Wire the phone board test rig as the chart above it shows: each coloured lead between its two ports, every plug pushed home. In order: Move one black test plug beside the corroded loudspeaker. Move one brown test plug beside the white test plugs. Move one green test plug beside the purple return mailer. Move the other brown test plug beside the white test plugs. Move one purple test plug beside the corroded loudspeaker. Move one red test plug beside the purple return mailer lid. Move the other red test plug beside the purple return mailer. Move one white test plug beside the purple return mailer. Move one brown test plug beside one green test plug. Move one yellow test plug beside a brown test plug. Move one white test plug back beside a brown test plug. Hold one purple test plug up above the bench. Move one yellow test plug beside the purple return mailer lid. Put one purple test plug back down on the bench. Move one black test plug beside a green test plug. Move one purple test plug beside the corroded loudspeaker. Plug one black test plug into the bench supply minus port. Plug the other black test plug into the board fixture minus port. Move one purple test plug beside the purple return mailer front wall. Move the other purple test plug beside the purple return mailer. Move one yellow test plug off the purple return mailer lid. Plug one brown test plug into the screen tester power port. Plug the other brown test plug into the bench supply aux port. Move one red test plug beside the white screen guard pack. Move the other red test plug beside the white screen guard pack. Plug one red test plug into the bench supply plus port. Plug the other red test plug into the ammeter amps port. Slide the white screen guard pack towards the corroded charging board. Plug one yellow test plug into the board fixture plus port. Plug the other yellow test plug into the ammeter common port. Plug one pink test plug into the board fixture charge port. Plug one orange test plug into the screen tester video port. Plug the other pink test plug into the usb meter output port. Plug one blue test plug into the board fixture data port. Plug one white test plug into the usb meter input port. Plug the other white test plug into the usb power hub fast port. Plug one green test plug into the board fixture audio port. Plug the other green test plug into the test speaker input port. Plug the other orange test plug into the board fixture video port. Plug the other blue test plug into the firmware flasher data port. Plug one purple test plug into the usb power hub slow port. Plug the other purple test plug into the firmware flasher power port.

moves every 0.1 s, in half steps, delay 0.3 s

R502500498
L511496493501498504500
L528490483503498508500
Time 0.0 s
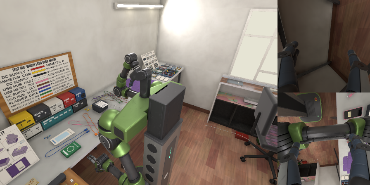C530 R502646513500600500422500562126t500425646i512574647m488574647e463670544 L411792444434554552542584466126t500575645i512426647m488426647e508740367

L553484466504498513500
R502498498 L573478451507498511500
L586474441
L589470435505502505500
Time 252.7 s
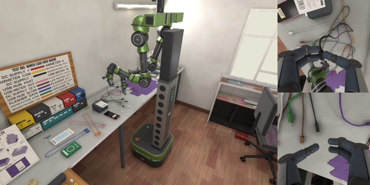C530 R463729622505600507475494597020t500481630i512518631m488518631e539651652 L429690602500600500441500581005t500506627i512483629m488485631e519654561

hold
hold
hold
hold
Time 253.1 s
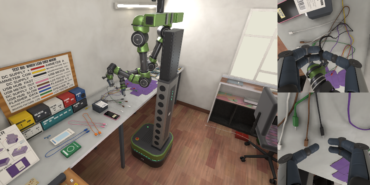C530 R462731620506600506474496597020t500481630i512518631m488518631e535649650 L429690602500600500441500581005t500506627i512483629m488485631e519654561

R490512499500498500500
R478526495500496500500
R467542492500494500500
R467550490500492500500
R477550491
R489544495
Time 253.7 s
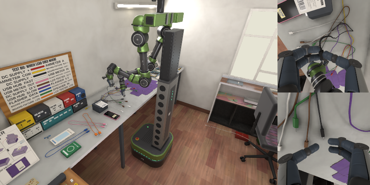C530 R461733619506600506473496596020t500481630i512518631m488518631e533648650 L429690601500600500441500581005t500506627i512483629m488485631e519654561

R498536498
R502528500500500502500
hold
R503514504
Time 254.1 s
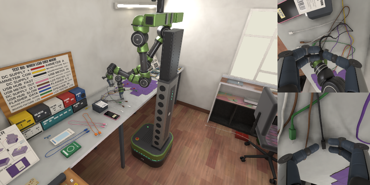C530 R456741618506600506470496595020t500481630i512518631m488518631e522643647 L429690601500600500441500581005t500506627i512483629m488485631e519654561

Rt500497502i500501500
R503512504t500497503
Rt500496504
Ri500501501
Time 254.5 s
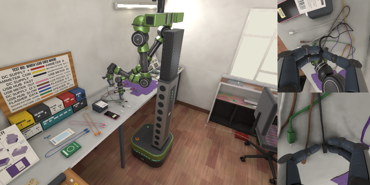C530 R456743617505600505470497595018t500483627i512518630m488518631e519641647 L429690601500600500441500581005t500506627i512483629m488485631e519654561

Rt500496505
Rt500501503i500496501m500495500
hold
Rt500502503m500495500
Rt500502503i500496501m500495500
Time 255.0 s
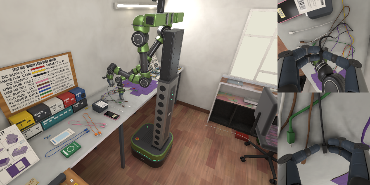C530 R456743617505600505470497595018t500482627i512518630m488518631e519641647 L429690601500600500441500581005t500506627i512483629m488485631e519654561

Rt500502503i500496501m500495500
Rt500502503i500496501m500495500
Rt500500503i500496501m500497500
Rt500498502i500500501m500499499
